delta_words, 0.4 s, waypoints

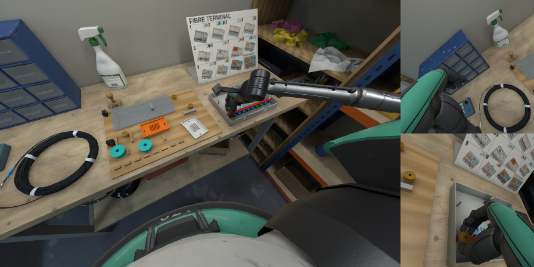R 133 409 407, -2 100 -1, -2 1 100, 17, tips 14 31 123, 24 62 125, 6 64 125, -10 41 57, -21 41 52. L -462 63 133, 1 100 0, 45 0 -89, 96, tips 15 12 123, 21 -106 124, 4 -106 125, -13 -107 122, -28 -104 102. Base. Head -18 52. Camera 1365, 1 82 57, 100 -2 0

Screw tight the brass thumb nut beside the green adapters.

R down 1 tipnear 1 cw 30 tipright 1 close 3t500500500i500500500m500499500r500499501l500500500 L away 1 tipaway 0 B500500500
